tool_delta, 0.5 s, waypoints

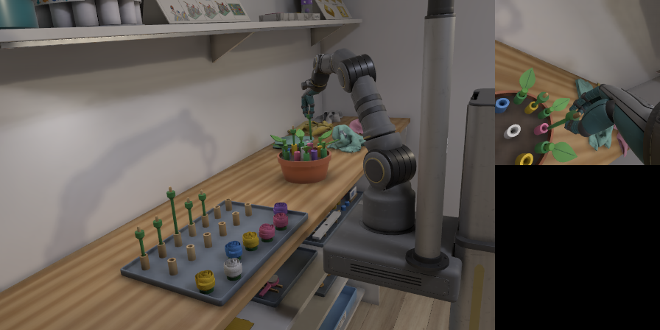R 209 296 1528, 1 100 1, -33 0 94, 15, tips 12 25 105, 20 53 106, 5 53 105. Base. Camera 524, -2 30 95, 100 8 0

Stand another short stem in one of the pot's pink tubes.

R500500504500500500485t501513497i499493498m500495498 B500500500
